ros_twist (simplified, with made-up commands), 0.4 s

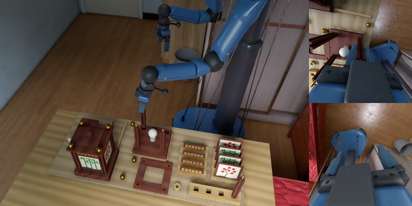R 311 -225 983, 0 0 -100, 0 -100 0, 94. L 587 218 968, 15 -10 -98, -53 -85 0, 23. Base. Camera 829 1082 1940, -23 -65 -72, -94 33 0

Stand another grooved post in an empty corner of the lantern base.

right_twist: {linear: {x: 0.000, y: 0.000, z: 0.000}, angular: {x: 0.00, y: 0.00, z: 0.00}}
right_gripper: {position: 0.094}
left_twist: {linear: {x: 0.002, y: 0.002, z: -0.016}, angular: {x: 0.02, y: 0.02, z: -0.02}}
left_gripper: {position: 0.000}
cmd_vel: {linear: {x: 0.000, y: 0.000}, angular: {z: 0.000}}
